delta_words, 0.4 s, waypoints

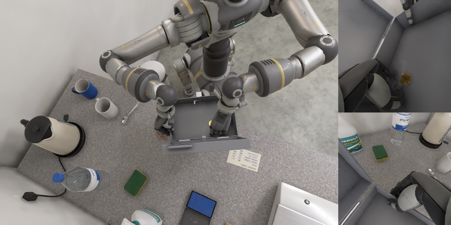R -125 802 206, 41 85 -32, -91 39 -13, 0, tips 13 33 104, 18 44 106, 3 47 106, -10 46 101, -24 42 91. L 60 818 224, 9 100 -5, 54 0 84, 10, tips 14 -22 91, 15 -54 92, 5 -36 57, -8 -34 51, -18 -33 46. Camera 1861, -15 93 34, 99 16 0

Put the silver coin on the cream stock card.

R up 5 away 1 tipright 3 close 1t507537478i497476486m502480487r501497499l502494497 L right 7 up 69 away 3 close 4t500499499i501504498m500500500r500500500l500500500
